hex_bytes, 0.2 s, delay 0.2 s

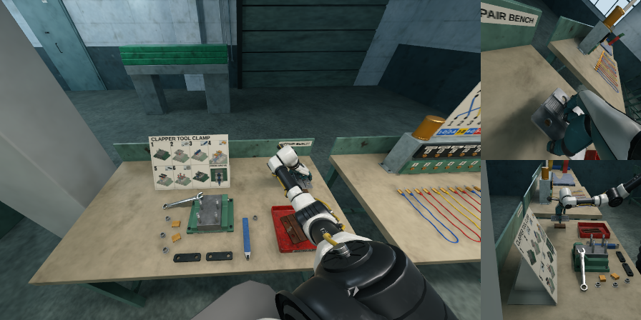R 297 646 599, -4 100 -1, 97 4 26, 58, tips 14 7 125, 21 42 63, 2 119 125, -15 115 118, -20 38 55. Base. Camera 1568, 0 65 76, 100 0 0

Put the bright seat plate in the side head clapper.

8816797278147E87A78CC800800800800800800800800800800800800800800800800800800
